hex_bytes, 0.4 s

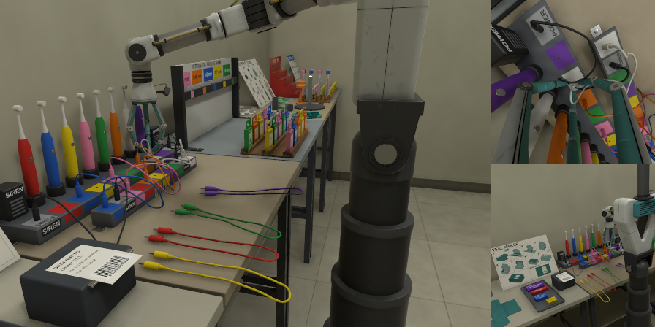R -308 320 1148, 0 100 0, 22 0 -98, 23, tips 0 -20 200, 16 9 199, -14 8 200. Base. Camera 391, 0 31 95, 100 1 0

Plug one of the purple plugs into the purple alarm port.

7F88017F1800800800DF78008328047DB7FE801800800800800800800
